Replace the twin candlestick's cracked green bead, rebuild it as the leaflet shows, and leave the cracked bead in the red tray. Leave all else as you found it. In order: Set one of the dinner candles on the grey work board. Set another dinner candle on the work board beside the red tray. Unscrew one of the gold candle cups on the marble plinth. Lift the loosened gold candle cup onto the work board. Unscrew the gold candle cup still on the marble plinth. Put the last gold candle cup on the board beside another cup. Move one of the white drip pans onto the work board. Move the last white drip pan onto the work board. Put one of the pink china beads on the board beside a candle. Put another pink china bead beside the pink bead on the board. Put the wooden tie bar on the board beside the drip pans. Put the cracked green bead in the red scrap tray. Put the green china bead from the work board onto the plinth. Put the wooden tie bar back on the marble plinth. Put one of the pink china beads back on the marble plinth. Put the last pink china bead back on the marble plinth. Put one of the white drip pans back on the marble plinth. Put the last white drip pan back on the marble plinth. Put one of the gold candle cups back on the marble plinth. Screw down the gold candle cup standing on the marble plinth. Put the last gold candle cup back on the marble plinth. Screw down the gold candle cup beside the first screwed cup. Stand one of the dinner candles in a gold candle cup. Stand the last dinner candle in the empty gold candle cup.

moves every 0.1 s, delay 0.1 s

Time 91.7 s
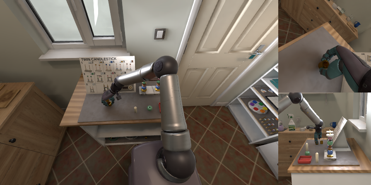C552 R442679361500600500403500477022t514528624i523565625m505566625r490543556l478542550e527572335 E496552

R501484499t500499500i500502500m500501500
R503475500t500497500i500504500m499504500
R515466503500503500500t500494500i500508500m500507500r500500501l500500501
R531460507500506500500t500499500i500502500m500502500r500498502l501498502e522470479
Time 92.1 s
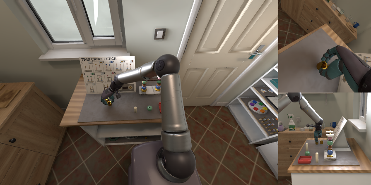C552 R443674361500600500403500477028t514525624i523568625m505569625r490543556l478542551e528569333 E496552

R547457513500512500500t501489500i500511500m501510500r500497504l501497503e531465473
R558456518500517500500t501484500i500516500m501515500r500498506l500499503e536463468
R563456523499521500500l500499503e536465465
R564457526499523500500t500491500l500500505
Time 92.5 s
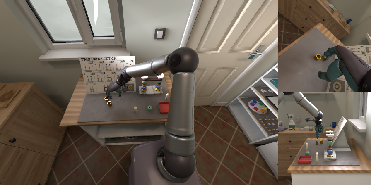C552 R458659366500600501400500492056t515512625i523583626m506583625r490540561l478540554e537558325 E496552

R564459528499524500500r500500502
R564460531500524500500r500500502l501500504
R563461533500524500500r500500502
R563462536500524500500r500500502
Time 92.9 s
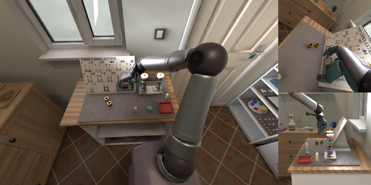C552 R480645376500600500402500521066t515506624i523587625m506587625r490540564l479539559e548547312 E496552

R562464538500524500500
R560466540500522500500
R553474537500518499500
R543483531500512499500
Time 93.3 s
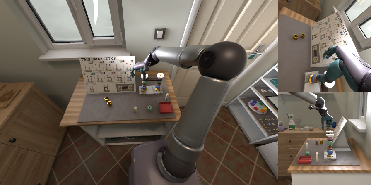C552 R501633390499600500412499547066t515506624i523587625m506587625r490540566l479539560e551543305 E496552

R527492519500507499500
R514496509
hold
hold
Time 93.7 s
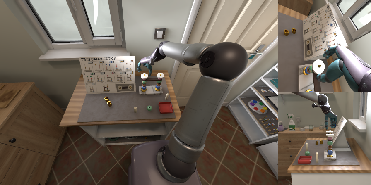C552 R510630396500600500416500554066t515506624i523587625m506587625r490540566l479539560e553544305 E496552

hold
R500500499
hold
R499500499
R499500499
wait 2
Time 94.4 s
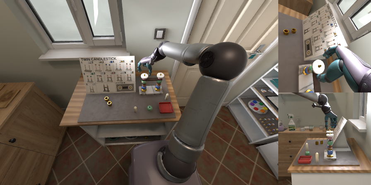C552 R510630397500600500416500554066t515506624i523587625m506587625r490540566l479539560e553544305 E496552

hold
R501505498
R501512498
R501518498
R501520499
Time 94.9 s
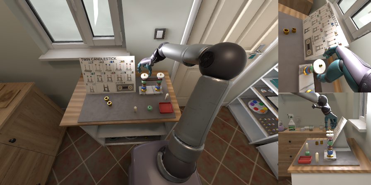C552 R510632396500600500416500554066t515506624i523587625m506587625r490540566l479539560e553544306 E496552

R500516499
R500510499t500506500i500494500m500494500
R500505499t500512500i500488500m500488500
Ri500488500m500488500
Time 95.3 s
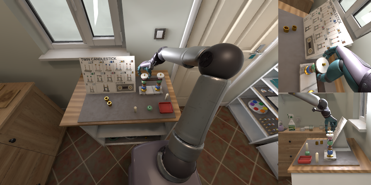C552 R510638396500600500416500554060t515509625i523583625m506584625r490540566l479539560e554546308 E496552

Rt500510500i500495500m500495500
Rt501503500
Rt501515498i499493499m500494498r500500498l500500498
Rt502525495i499487498m499488497r500500497l500500497
Rt502528493i499485497m499487496r500500497
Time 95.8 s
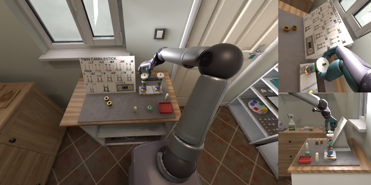C552 R510638397500600500416500554048t515515625i524578626m506577625r490540565l479539559e554546308 E496552

Rt502529493i499483497m500484496r500500497l501500497
Rr500500497
R500496499i498483497r500500497l501501498
R501492499t502529493r500500497l500500498
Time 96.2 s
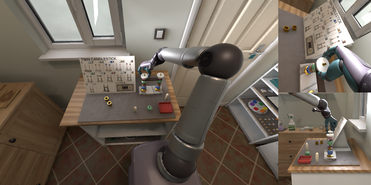C552 R510638397500600500416500554046t515516625i525577625m506577625r490540561l479539555e554546308 E496552

R501485499
R501479499r500501497l500500498
R500473499
R495473493500499501500
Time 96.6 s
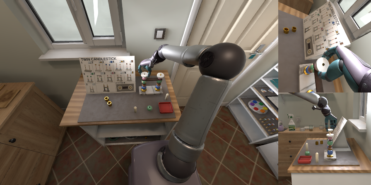C552 R510633396500600500416500554046t515515625i524576625m506576625r490540558l479540553e553545307 E496552

R486477482500497501500r499501499l500501499
R474493468500492500500
R464512456500487500500
R458530450500484500500t503530493r500502499l500501499
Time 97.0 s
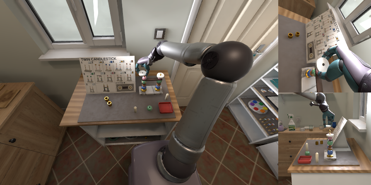C552 R504627390500600500413500549046t515515625i524576625m506576625r490541557l478541552e552541302 E496552

R457540448500481500500
R457545449500480500500
R458548449500479500500
R459550450500479501500
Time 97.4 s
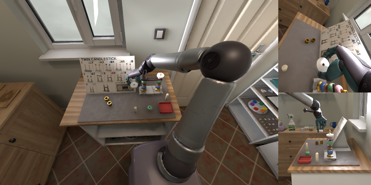C552 R489641373500600500404500529046t515515625i524576625m506576625r490543556l478542551e551541302 E496552

R460551451500480501500
R462552453500480501500
R463554454500481500500
R467555459500483500500e484531540
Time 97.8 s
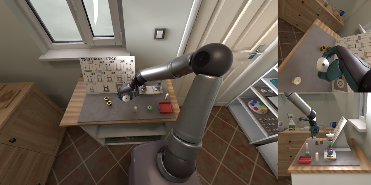C552 R475660356500600500400500505046t515515625i524576625m506576625r490543556l478542551e551548312 E496552

R473555467500487500500
R482547477500492500500
R491534487
R498521494
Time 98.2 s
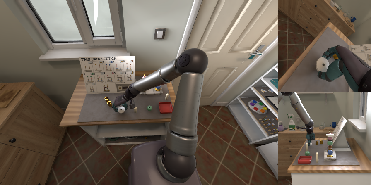C552 R466678346500600500400500490046t515515625i524576625m506576625r490543556l478542551e546559325 E496552

R501511498
R501506499
R501502500
hold
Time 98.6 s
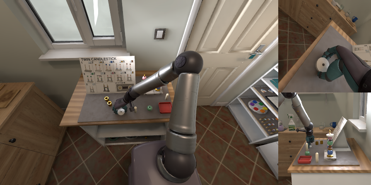C552 R466682345500600500401500490046t515515625i524576625m506576625r490543556l478542551e545563329 E496552

hold
R501498500t501515498i499492499m500493499
R501496500t499500500i500499500m500499500
R501490500t500498500i500502500m500502500
R502483500t500496500i500504500m500504500
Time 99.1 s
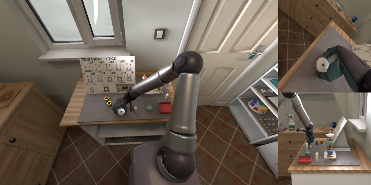C552 R466682345500600500401500490049t515513625i525577626m506577626r490543556l478542551e545563329 E496552

R510471506500502500500t500492500i500511500m500510500r500499502l500499501
R521461513500504500500t500492500i499510500m500510500r500497503l501497503
R534451523500508500500t500495500i499506500m500506500r500499505l501498505
R544446529500511500500t500499500r500499503l501499503
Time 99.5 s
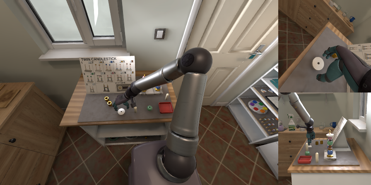C552 R470672348500600500400500493067t515506625i524588626m507587626r490541558l478539553e547557323 E496552

R551444534500515500500i500499500r500501505l500500502
R553445536500516500500r500499505l500501503e514471456
R556447538500517500500t500501500r500499505e509476460
R557451540500518500500r500500502
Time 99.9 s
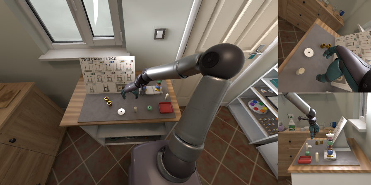C552 R487653360500600500400500510067t515505625i524587626m507588626r490541564l478539557e554546308 E496552

R560454542500518500500r500500501l500500501
R562458543500518500500
R564463544500518500500
R565468544500518500500l501499501
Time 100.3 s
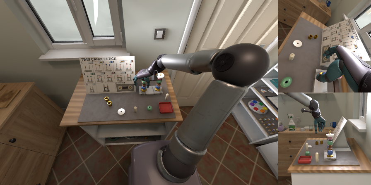C552 R507637375500600500405500531066t515506625i524587626m507588626r490540566l478540559e557541298 E496552

R566475546500517500500
R566482546500515500500
R560493541500512500500
R549502533500508500500
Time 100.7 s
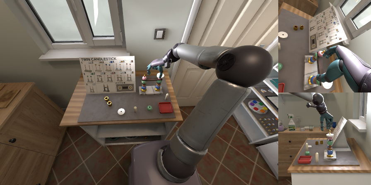C552 R530629391499600500413499549066t515506625i524587626m507588626r490540566l479539559e561542299 E496552

R530505519500505499500
R514504508
hold
hold
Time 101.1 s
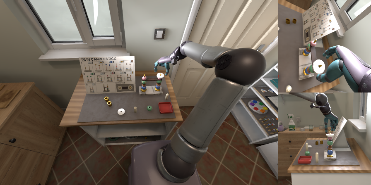C552 R540630398500600500416500554066t515506625i524587626m507588626r490540566l479539559e565547304 E496552

hold
R499505500
R499510500
R500516500
R500519500
